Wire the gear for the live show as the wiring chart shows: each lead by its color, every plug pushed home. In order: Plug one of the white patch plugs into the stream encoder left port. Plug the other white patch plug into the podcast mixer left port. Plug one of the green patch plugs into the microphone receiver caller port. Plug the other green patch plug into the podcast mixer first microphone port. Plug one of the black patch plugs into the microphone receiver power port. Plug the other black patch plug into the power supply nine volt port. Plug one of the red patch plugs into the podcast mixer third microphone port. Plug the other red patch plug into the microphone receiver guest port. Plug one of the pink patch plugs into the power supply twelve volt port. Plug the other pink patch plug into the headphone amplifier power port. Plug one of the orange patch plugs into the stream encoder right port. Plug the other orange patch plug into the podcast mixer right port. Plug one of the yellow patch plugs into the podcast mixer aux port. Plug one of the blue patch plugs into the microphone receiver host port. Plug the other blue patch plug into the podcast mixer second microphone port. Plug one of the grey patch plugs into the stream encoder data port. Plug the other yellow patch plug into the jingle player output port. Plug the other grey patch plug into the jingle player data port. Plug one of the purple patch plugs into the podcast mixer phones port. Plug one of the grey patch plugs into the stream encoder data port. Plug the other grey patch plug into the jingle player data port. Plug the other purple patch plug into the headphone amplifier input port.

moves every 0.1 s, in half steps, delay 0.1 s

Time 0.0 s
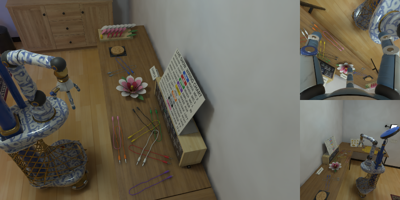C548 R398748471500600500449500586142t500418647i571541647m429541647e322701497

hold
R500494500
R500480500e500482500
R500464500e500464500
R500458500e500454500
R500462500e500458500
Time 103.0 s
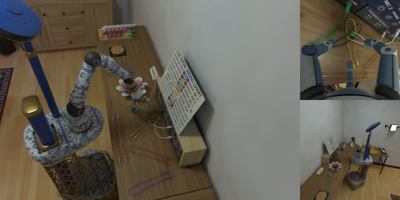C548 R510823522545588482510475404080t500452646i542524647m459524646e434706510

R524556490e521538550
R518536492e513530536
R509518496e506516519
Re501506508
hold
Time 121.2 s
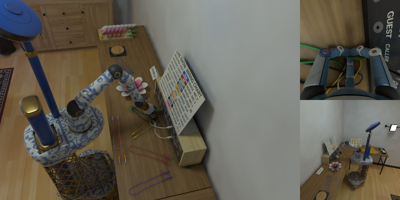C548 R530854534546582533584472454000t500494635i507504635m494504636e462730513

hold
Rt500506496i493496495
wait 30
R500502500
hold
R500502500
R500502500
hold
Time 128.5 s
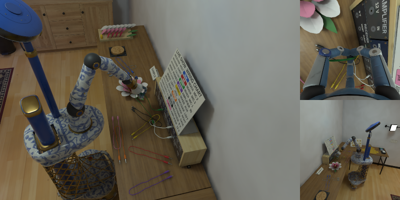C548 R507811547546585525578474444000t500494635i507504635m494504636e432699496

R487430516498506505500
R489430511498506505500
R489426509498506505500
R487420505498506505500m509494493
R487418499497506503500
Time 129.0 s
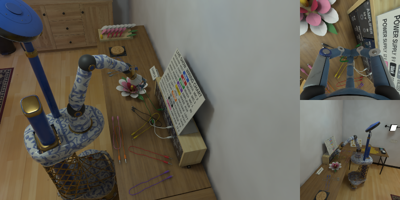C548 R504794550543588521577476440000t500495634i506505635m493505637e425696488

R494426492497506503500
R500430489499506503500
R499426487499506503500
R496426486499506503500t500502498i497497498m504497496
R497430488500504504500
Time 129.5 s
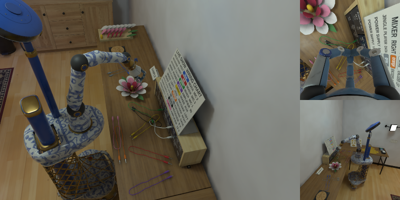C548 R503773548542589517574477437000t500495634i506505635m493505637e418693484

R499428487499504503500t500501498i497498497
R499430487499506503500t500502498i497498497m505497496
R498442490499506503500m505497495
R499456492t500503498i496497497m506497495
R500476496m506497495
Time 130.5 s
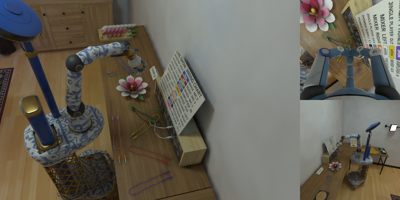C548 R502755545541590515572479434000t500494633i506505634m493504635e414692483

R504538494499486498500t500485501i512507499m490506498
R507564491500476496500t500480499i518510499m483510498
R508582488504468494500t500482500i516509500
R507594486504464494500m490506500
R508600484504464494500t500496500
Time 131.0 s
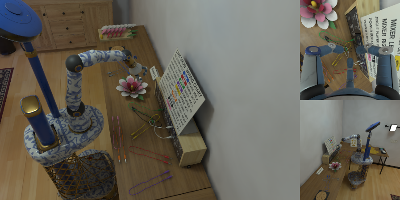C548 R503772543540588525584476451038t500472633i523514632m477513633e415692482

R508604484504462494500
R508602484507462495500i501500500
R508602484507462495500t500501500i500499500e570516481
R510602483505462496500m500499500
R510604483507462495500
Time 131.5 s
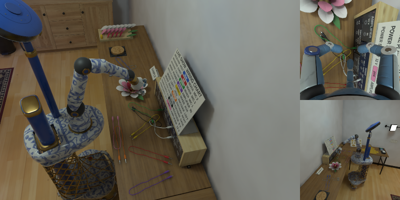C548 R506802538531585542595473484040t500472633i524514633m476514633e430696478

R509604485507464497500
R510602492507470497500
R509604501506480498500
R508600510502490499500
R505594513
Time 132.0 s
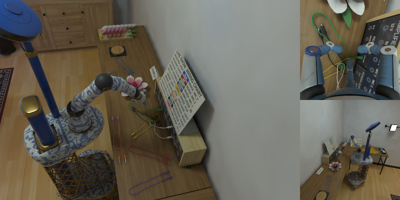C548 R507826538523583551596472501040t500472633i524514633m476514633e458713466

R505572511
R503548507
R501524502
hold
R500500500
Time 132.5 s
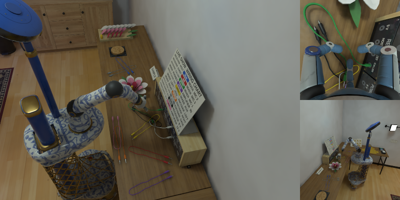C548 R508838540523583551596472501040t500472633i524514633m476514633e466721466

hold
R501502502
R505512511
R509526520502500499500
R511538526
R510540524
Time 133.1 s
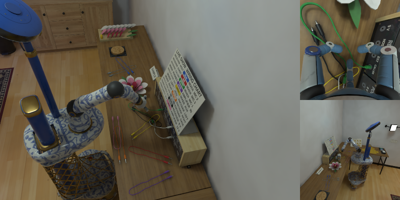C548 R509842542523583551596472501040t500472633i524514633m476514633e470726468

R507540517
R503536507
R501532502
R500528500
R500516500
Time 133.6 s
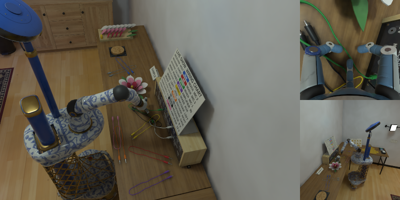C548 R511851545524583551596472501040t500472633i524514633m476514633e475735469

hold
R499500498
hold
R500500500
hold
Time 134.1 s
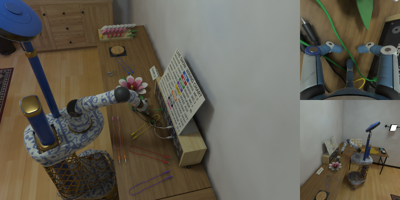C548 R511853545524583551596472501040t500472633i524514633m476514633e476735469

Rt500501500m501500500
Rt500505500i496498500m505498500
Rt500505500
Rt500504500i496498500m505497500
Rt500503500i496497500m505497500
Rt500503500i496497500m505497500
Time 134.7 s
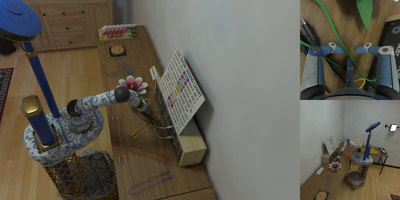C548 R511853545524583551596472501028t500477633i520512633m482511633e476735469

Rt500503500i496497500m505497500
Rt500504500i496498500m505497500
Rt500504500i496498500m505497500
Rt500504500i496498500m505497500
Rt500504500i496498500m505497500
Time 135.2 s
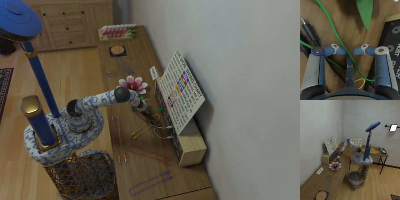C548 R511853545524583551596472501014t500483633i514508633m489507633e476735469

Rt500505500i496498500m505497500
Rt500505500i496498500m505497499
Rt500505500i496497500m505497499
Rt500505500i496497500
Rt500505500i495497500
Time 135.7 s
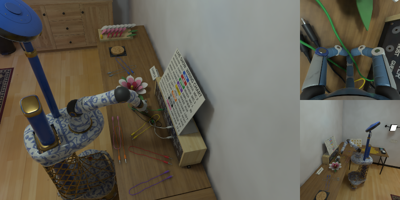C548 R511853545524583551596472501001t500490633i509505633m495503633e476735469

Rt500506499i495498499
Rt500503498i496499498m504498498
Rt500503497i495498496m505497496
Rt500503497i495497496
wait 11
R497490499504500498500m504498497
R495478498507500497500
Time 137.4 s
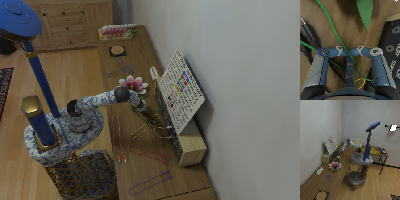C548 R511853545524582551596472501000t500492634i508504634m495503634e476735468

R493468494509500496500
R491464495511500495500m506497497
R490460498515496494500t500507495i491495493m510494493
R491456499520494491500t500510493i488493490m514492489
R491452499524490490500i487493489
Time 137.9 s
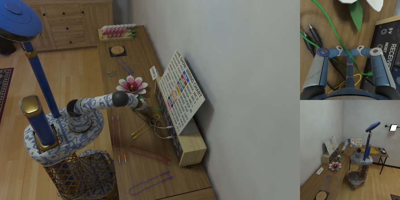C548 R509843545527576560594467499000t500492633i508504634m495503634e473736454

R492446501528486488500
R493442503530482489500i487494490
R493438503533482491500
R493436503531484491500
R492436506527486493500
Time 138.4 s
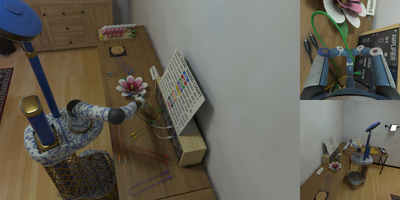C548 R506828546524556579591459502000t500493633i508503634m495502634e469749430

R492436506522486495500
R492436506517488495500
R492434508514490496500
R490434508510492498500
R490434508508494499500
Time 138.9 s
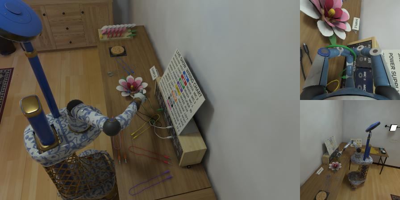C548 R504810548518542589589454504000t500493633i508503634m495502634e464751423

R490434508506494500500
R490432508506494500500
R488428507506492500500
R486426504
R484424503503494497500
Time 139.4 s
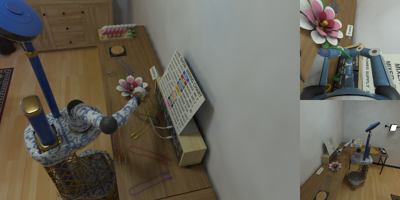C548 R504794549513537592589455505000t500495632i504505633m489498635e460744422

R481422501m522498487
R480420500501494497500i491491491
R478414500t500506495m528502485
R477412501502496499500
R475410497
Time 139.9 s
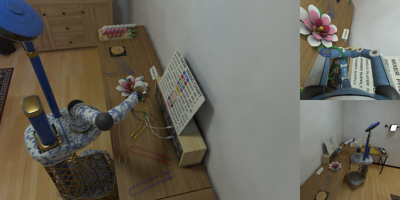C548 R503777548510536593588453508000t500497631i503506632m489494635e454734422

R492428492498498501500i491490492m520501488
R501436493
R498436494500498500500
R496442495t500504497i493491494m517503490
R498452496500498500500
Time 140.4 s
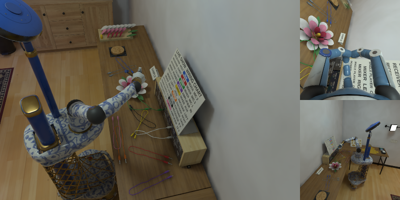C548 R500758547509536593588453510000t500497631i503507632m489494635e446724424

R501468497t500503498i495492495m514504492
R499486498t500499500i500496499m509507496
Rt500498500
Ri499496498
Ri498497498m509504496
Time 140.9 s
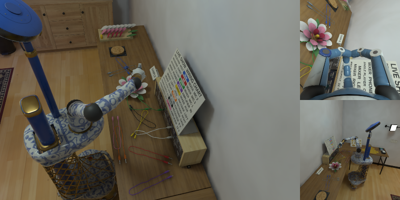C548 R500753546508536593588453511000t500496631i505507632m489495635e444722424

R500506500500504500500t500494503i502499502m505506499
R500516500496510502500t500478512i516508510m491514507
R502528499492516501500t500461516i530516513m474524512
R502542499487524501500t500464511i534518511m469525510
R502552499486530502500t500477504
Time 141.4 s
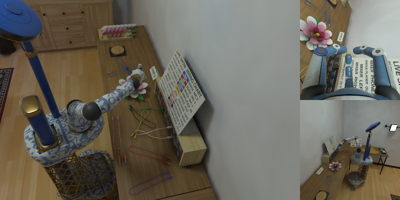C548 R500757546516540590589454505044t500467645i524517644m474512644e440718426

R502556499484532504500m489509501
R504556498485534506500i504501500
R504556498485534506500t500498500
R502558499483534507500
R502558499484534509500
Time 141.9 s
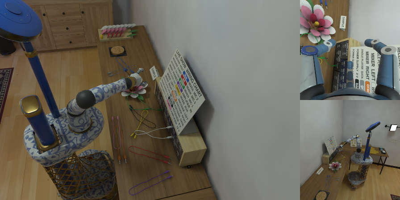C548 R502773545538552576589458484081t500452647i542525646m458524647e433705440

R502558499486534508500t500501500i500499500m501500500
R504556498486534508500t500501500
R504556498487534510500
R503556501488534512500
R502556499488534512500
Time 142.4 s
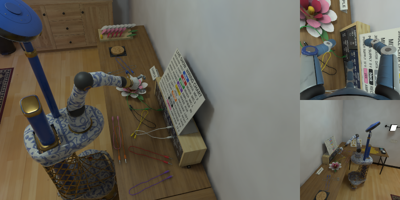C548 R503789544553564555585462462080t500452647i542524646m458525647e429696463

R502552499489534511500
R504552498490534513500
R504554498491534515500e519510561
R503556497491534515500
R503560497492534516500
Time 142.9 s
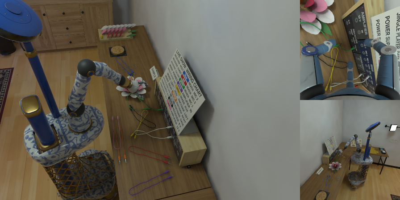C548 R504803543558574533574468441080t500452647i542524646m459525647e433697481

R502570499494532516500
R505582502493528514500
R508590503496520510500
R509590505498512505500
R507576506
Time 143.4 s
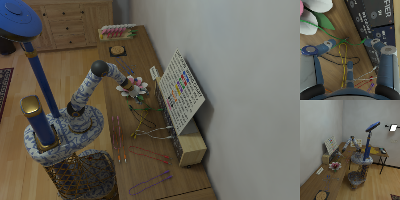C548 R506824542555583515562472426080t500452647i542524646m459525647e451709490

R507554506
R503530503
hold
hold
R501500497
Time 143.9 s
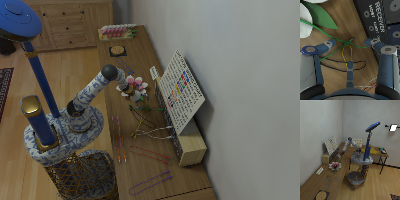C548 R507834543555582514561472426080t500452647i542524646m459525647e457714492

R511504485496500500500
R522510469490502498500
R533514454485504495500e514512498
R541518442481506495500e516516497
R544522438479506496500e520518500
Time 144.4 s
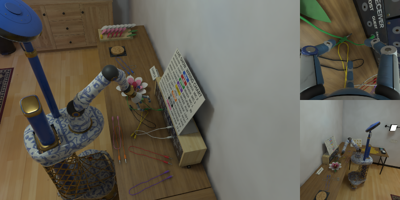C548 R512836536557582506559465427080t500452647i542524646m459525647e460716492

R539524443481506497500
R526528463488504496500
R510532483
R503522497
hold
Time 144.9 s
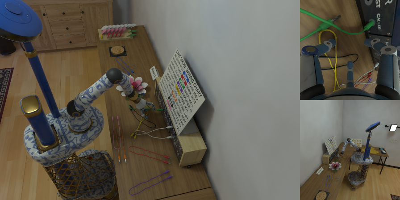C548 R519844525558581495556456430080t500452647i542524646m459525647e465722493

hold
hold
R500502500
R500506500
R500510500
R500512500
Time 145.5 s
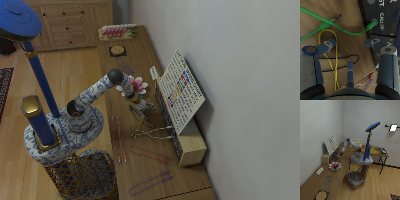C548 R519845525559581495556455430080t500452647i542524646m459525647e465723493

R500512500
R500512500
R500512500
R499512498
R499498498
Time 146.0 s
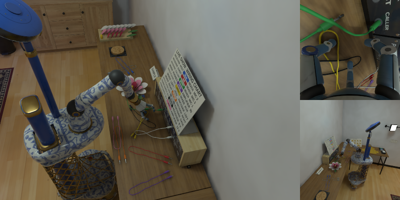C548 R519848526559581496556456430079t500454646i542524646m459525647e467725493

Rt500497500
hold
Rt500499500
hold
hold
R507500486498500501500
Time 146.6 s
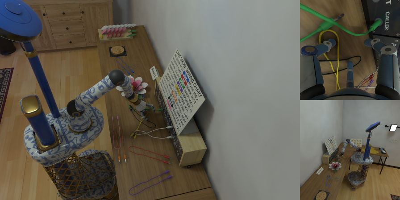C548 R519847525559581495556456430080t500452646i542524646m459525647e466724493

R514500472
R517500463498502501500
R518498460
R519498462t500501500
R519500464
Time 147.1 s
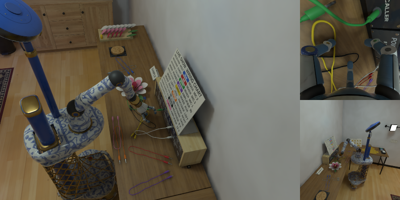C548 R523847518558581494555455430080t500452646i542524646m459525647e467723489

R519500462
R519500462
R518500464
R515500470
R509500481
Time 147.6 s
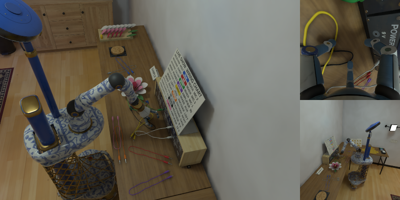C548 R527847508558581494555455430080t500452646i542524646m459525647e468723484

Rt500499500
hold
hold
hold
hold
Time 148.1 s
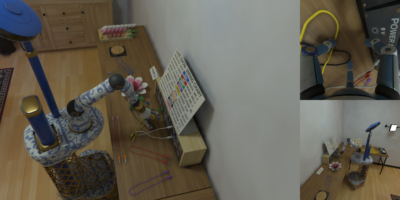C548 R528847507558581494555455430080t500452646i542524646m459525647e468723483

R492482497t500506499i495498499m505497499
R483466496t500510493i490495492m509494492
R465466515504500500500t500512491i490494491m510494490e475470491
R447480540512500502500t500512488i489494488m510494488e481478495
R436494559516500502500t500510494i498499499m502499499e489488505
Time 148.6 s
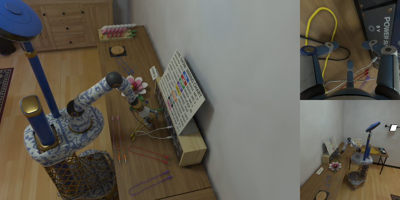C548 R523842508558581496555457429056t500463639i532518639m469518638e463718482

R428504571517498504500t500502501i497499501m502498501e496498512
R428510576517498504500t500494504i499499497m501499497e504506516
R432512576517500504500t500497500e507512521
R443514576512500504500t500501495i499499496m502499496e511518530
R457516572507500501500t500505495i497498499m503498499
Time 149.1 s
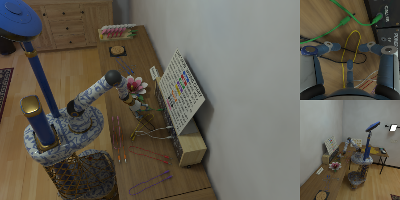C548 R505843528556582508556469424048t500466636i527516633m473516633e464719487

R473516559504500500500t500504497
R485512541t500503499m502499500
R491506521t500502500
Rt500499501i497499499m503499499
Rt500501500i500500499m501500500
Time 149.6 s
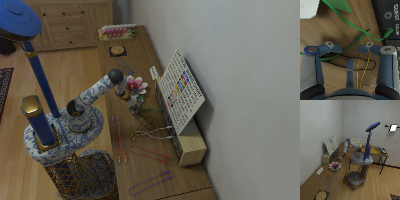C548 R499846539556582510557471423040t500471633i524514633m476514633e465723494

Ri501500500
R504500500t500504500i498499501m502499501
R517500499500498500500t500505500i496498500m504497500
R530502500t500505500i496498500
R537502500500496500500t500500499i499499499m501499499
